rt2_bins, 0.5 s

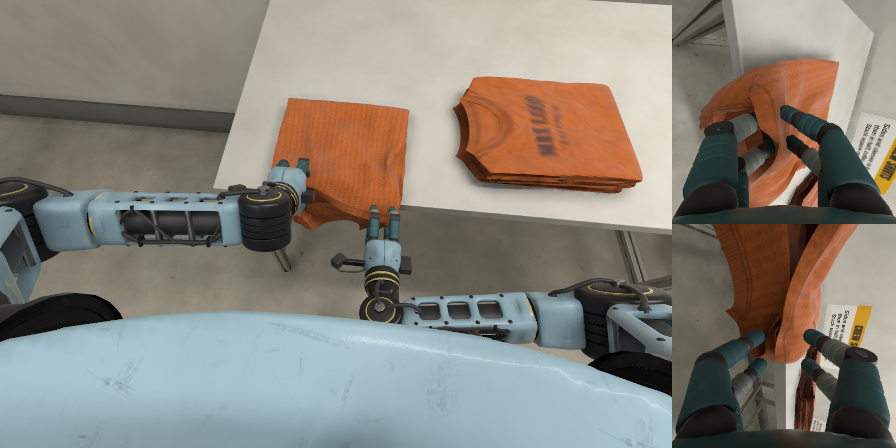R 382 -59 815, 94 1 -35, 35 0 94, 39, tips 18 -28 131, 19 28 131, -19 28 130, -19 -28 131. L 433 117 871, 73 1 -68, 68 -1 73, 1, tips 19 2 130, 19 -16 130, -19 -10 129, -19 8 129. Base. Head 6 66. Camera 112 6 1392, 40 4 -91, 10 -99 0

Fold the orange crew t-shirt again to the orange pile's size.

0 128 128 128 128 128 128 164 128 128 128 128 128 128 128 128 128 128 128 128 132 128 146 128 128 128 255 128 128 128 128 128 128 128 128 128 128 128 128 128 128 128 128 128
